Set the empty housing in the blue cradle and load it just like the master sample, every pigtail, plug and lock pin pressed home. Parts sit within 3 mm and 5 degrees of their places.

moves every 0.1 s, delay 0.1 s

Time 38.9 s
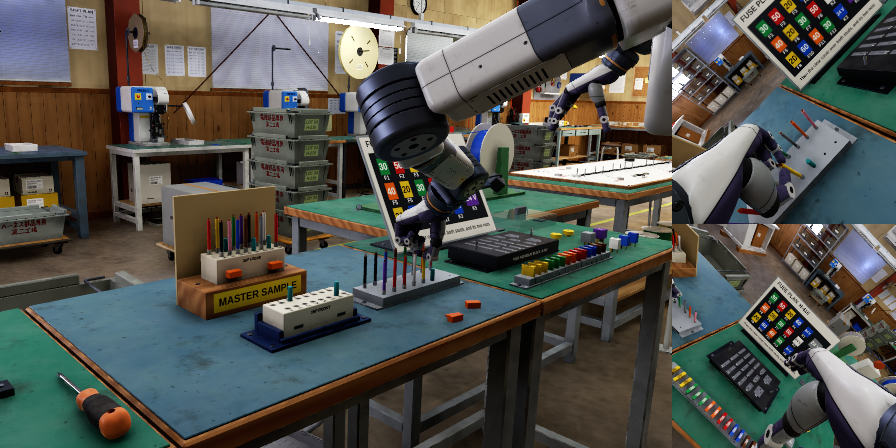C512 R636515594500600500419500559096t515488623i521606624m504606625r487607622l472604602e698406546 L542578535496600508547509412000t517463606i518442608m507456574r490459566l479461559e520506438

Lt500499500i500505500
Lt501500499i501502499r500500499
Lt501494496i501506496m500500497r500500497l500500498
Lt501489493i502510493
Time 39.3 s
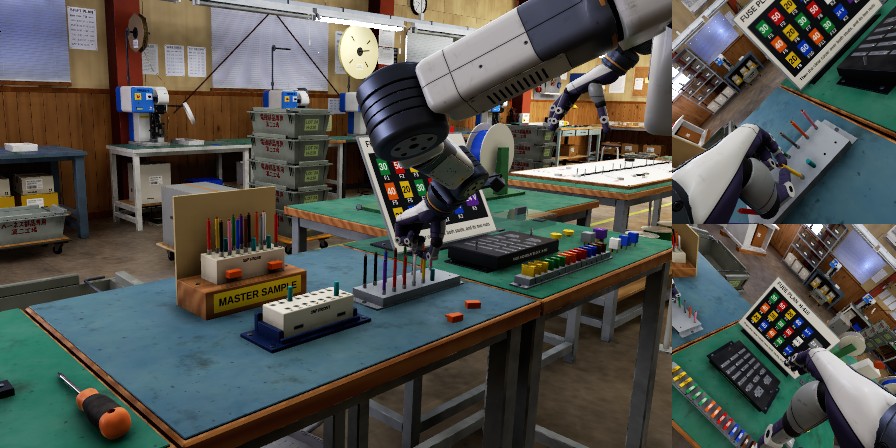C512 R636515594500600500419500559096t515488623i521606624m504606625r487607622l472604602e698406546 L542578535496600508547509412000t518464606i519446608m507456574r490459566l479461559e520506438

Lt501488493i502510493m500500497r500500497l500500497
L500499500t502487493i502512493m500500497r500500497
L500491500m500500497r500500497l501499498
L500480500t502487493m500500497r500500497l501499498
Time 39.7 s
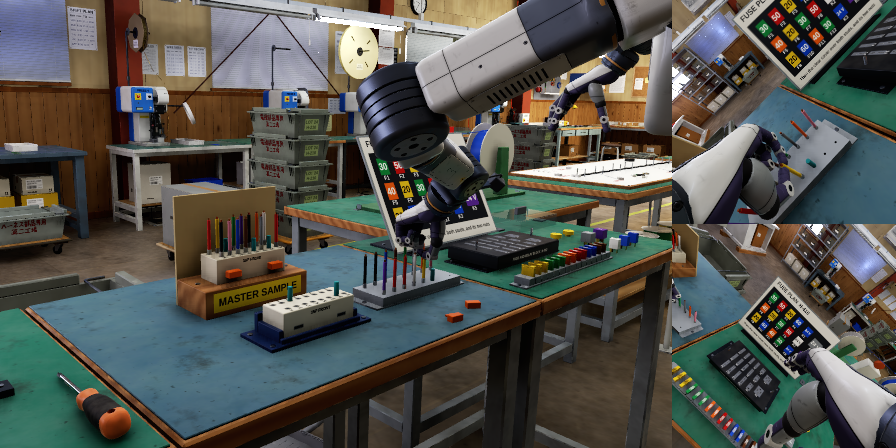C512 R636515594500600500419500559096t515488623i521606624m504606625r487607622l472604602e698406546 L542578535496600508547508412000t517462605i520447607m507456571r490459563l479461556e520506438

L500466501m500500497r500500497l501499498
L499457499
L490453492t503486492i503513492m500500497r500499497l500500498
L480457483i503513491m500500497l499500498
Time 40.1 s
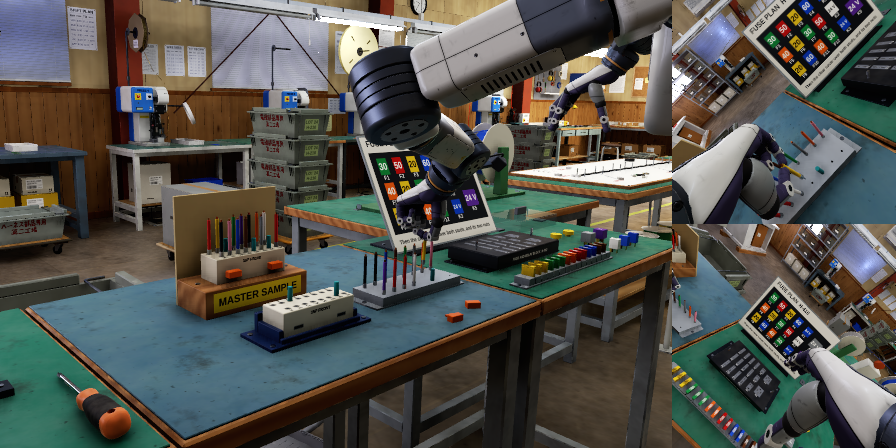C512 R636515594500600500419500559096t515488623i521606624m504606625r487607622l472604602e698406546 L542564535496600508547509412000t517463606i519447608m507456567r490459559l479459554e515497437

L467470472m500500497
L459485464m500499498r499499498l500499499
L454495460l500499499
L454497460
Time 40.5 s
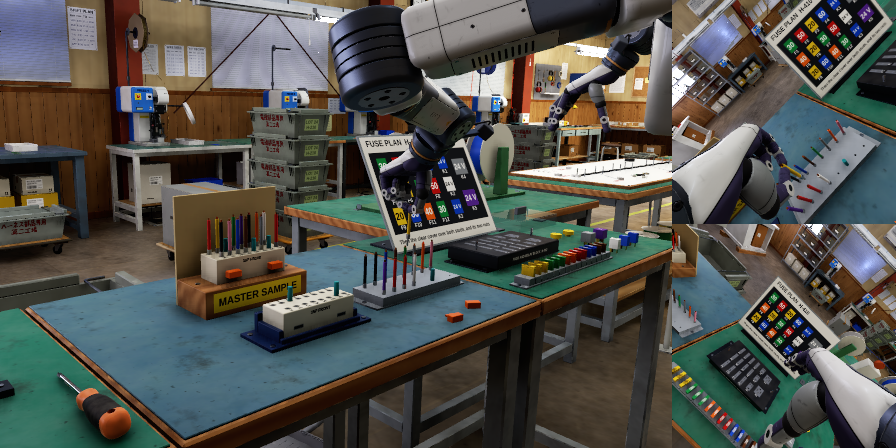C512 R636515594500600500419500559096t515488623i521606624m504606625r487607622l472604602e698406546 L531554525496600508547509412000t518463606i519447608m507456563r490458557l478459552e510490425

L454497460
L455496461
L454497460
L453496460
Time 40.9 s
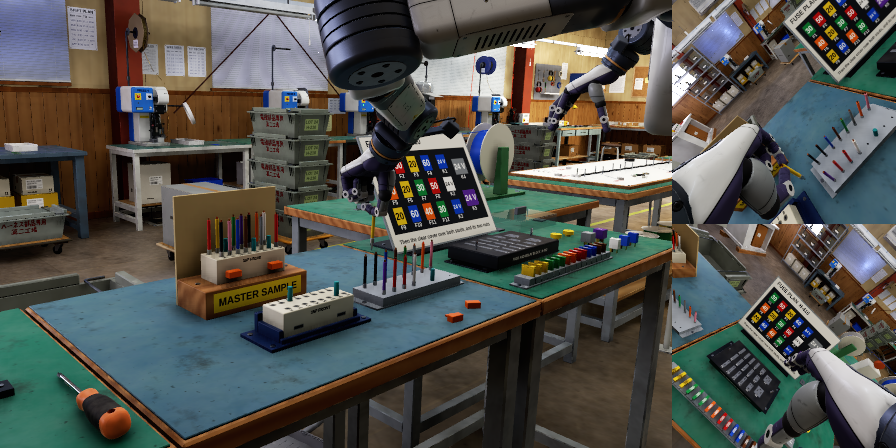C512 R636515594500600500419500559096t515488623i521606624m504606625r487607622l472604602e698406546 L511553508496600508547509412000t518463606i519447608m507455563r490458556l478458551e507483401

L454497460500499500500
L455497461
L454497461e506483468
L456497462e506483473
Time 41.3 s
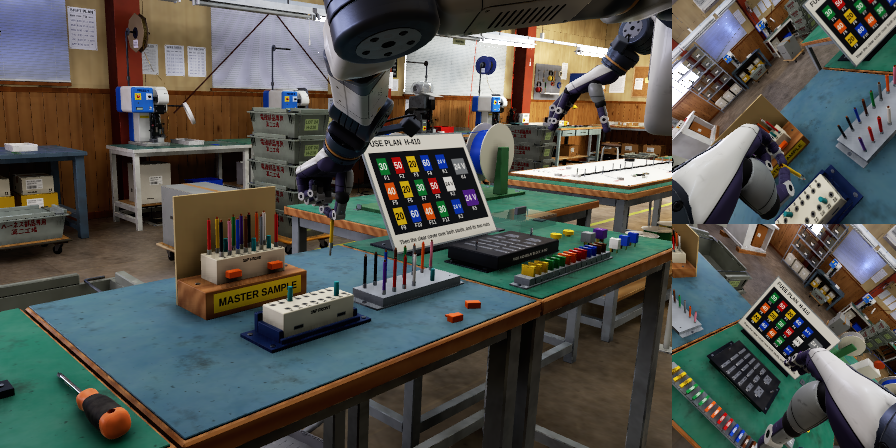C512 R636515594500600500419500559096t515488623i521606624m504606625r487607622l472604602e698406546 L493551492496600508548509413000t518463606i519447608m507455563r490458556l478458551e510477387

L461503466e505488481
L469510473
L482516484
L493517494
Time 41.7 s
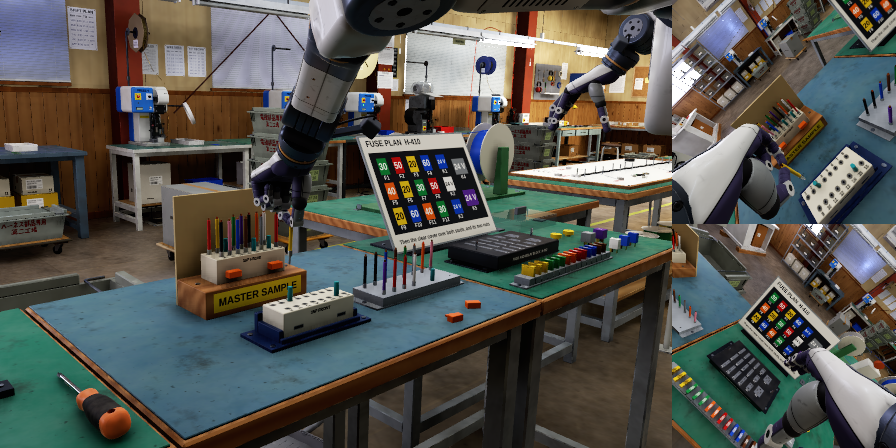C512 R636515594500600500419500559096t515488623i521606624m504606625r487607622l472604602e698406546 L480552481496600508548509413000t518463606i519447608m507455563r490458556l478458551e511474382

L500512500
hold
hold
L500500500
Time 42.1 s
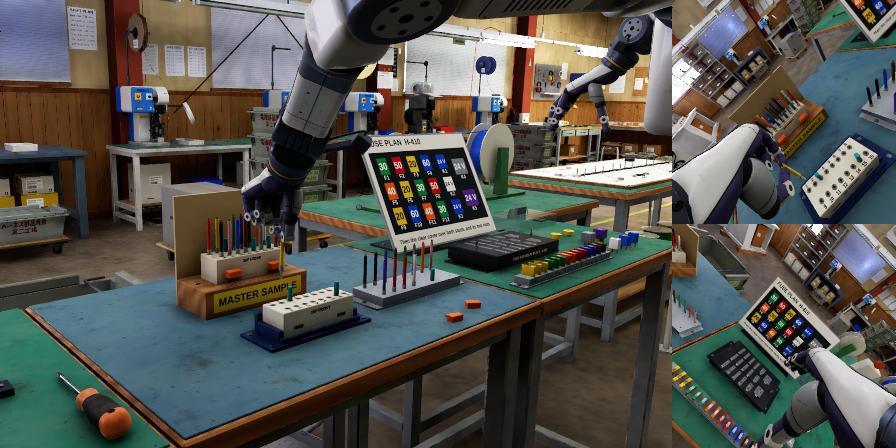C512 R636515594500600500419500559096t515488623i521606624m504606625r487607622l472604602e698406546 L478557479496600508548509413000t518463606i519447608m507455563r490458556l478458551e511476382

hold
L499506500500500499500
L498516500501500497500
L498523500501500496500
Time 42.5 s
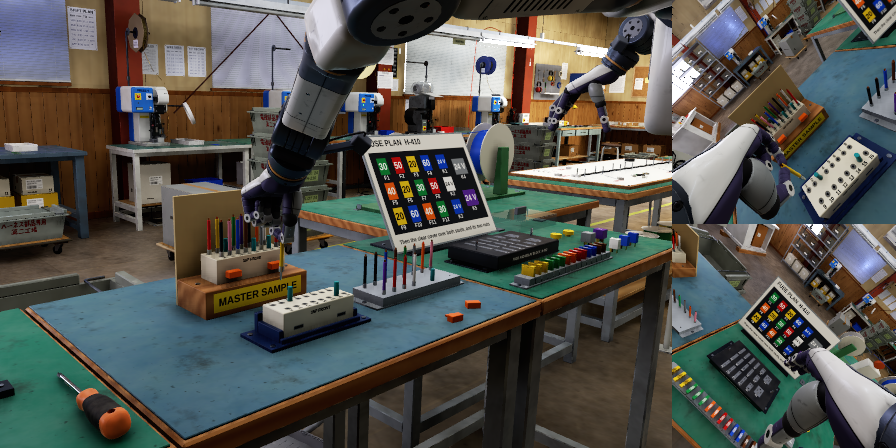C512 R636515594500600500419500559096t515488623i521606624m504606625r487607622l472604602e698406546 L478560479498600508548508413000t518463606i519447608m507455563r490458556l478458551e511476383

L498523500
L500519500
L500514499
L501509499
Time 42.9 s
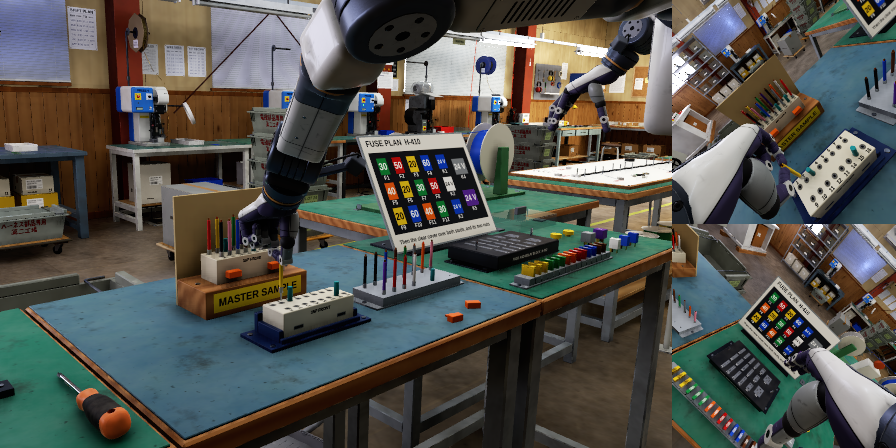C512 R635515594500600500419500559096t515488623i521606624m504606625r487607622l472604602e698406546 L478567479500600509548508413000t518463606i519447608m507455563r490458556l478458551e510479385

hold
hold
hold
L499505500t503483490i504515489r500499500
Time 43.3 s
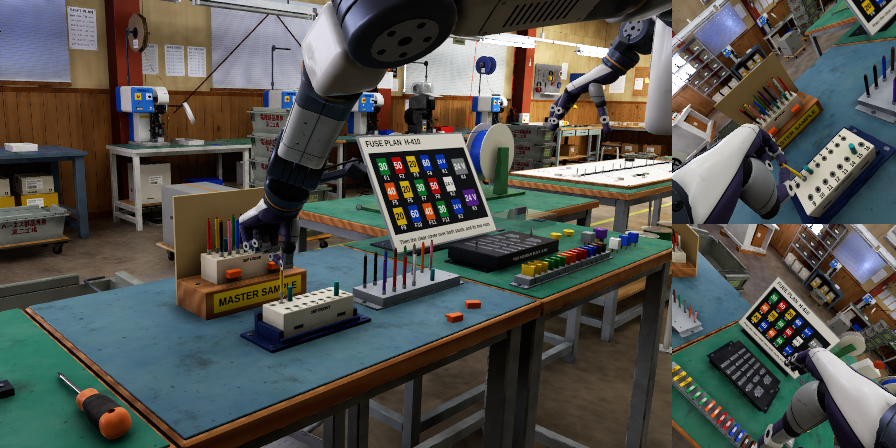C512 R636515594500600500419500559096t515488623i521606624m504606625r487607622l472604602e698406546 L478568479500600509548508413000t518463606i519447608m507455563r490458556l478458551e510480386

L500508500t503481488i504518487
L500511499
L500511499t503480487i504518486
L500513499
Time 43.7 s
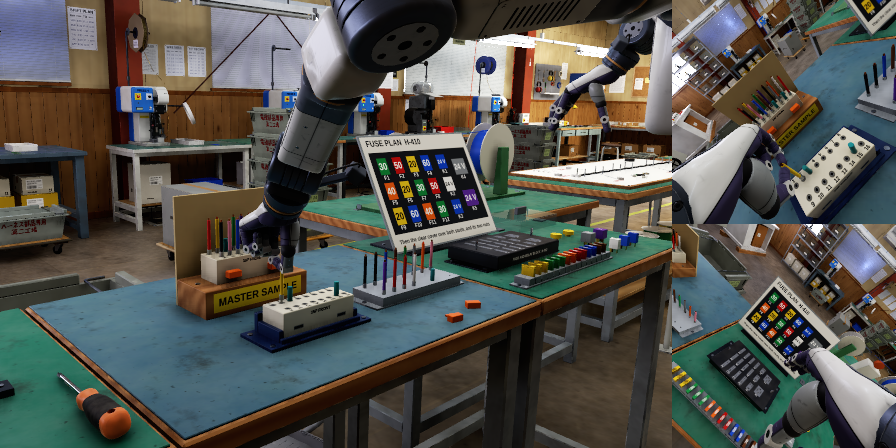C512 R636515594500600500419500559096t515488623i521606624m504606625r487607622l472604602e698406546 L478570479500600509548508413000t518462605i519447607m507455563r490457556l478458551e510481386

L500513499
L500512498
hold
L500504498t503481489
